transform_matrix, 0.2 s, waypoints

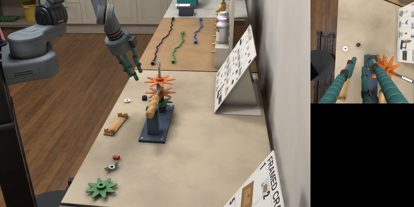R 461 -77 163, 37 13 -92, 88 27 39, 39. Base. Camera 43 -1511 792, 29 84 -46, 94 -35 -4
matrix: -0.301 0.878 0.372 0.461 0.953 0.270 0.134 -0.077 0.017 0.395 -0.919 0.163; gripper: 0.039
base: 0.000 0.000 0.000

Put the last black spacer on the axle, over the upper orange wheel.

matrix: -0.462 0.641 0.614 0.488 0.887 0.326 0.327 -0.018 0.010 0.695 -0.719 0.078
